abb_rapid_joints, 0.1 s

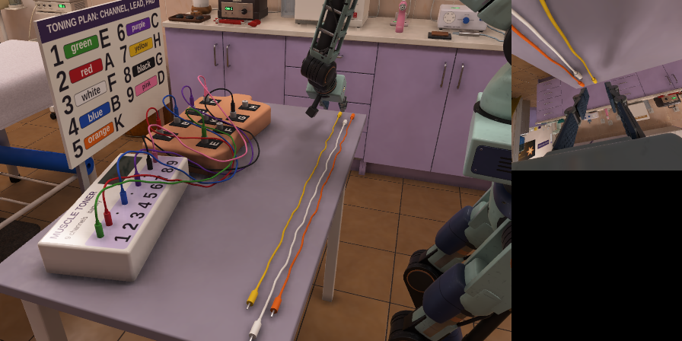R joints 2 51 -6 112 -85 47 -22, 475 -274 65, 5 -79 -61, 100 6 0, 40. Torso joints 387. Base. Camera 133 965 549, 38 -78 -49, -90 -44 -1
MoveAbsJ [1.9,51.1,-6.2,112.4,-84.6,46.6,-21.6], vmax, fine, tool0;
g_MoveTo 39.7;
Set_torso [386.9];
Set_base [0.0,0.0,0.0];

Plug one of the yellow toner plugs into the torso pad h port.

MoveAbsJ [0.0,53.5,-8.1,114.7,-91.1,46.4,-14.5], vmax, fine, tool0;
Set_base [-0.1,0.1,0.0];
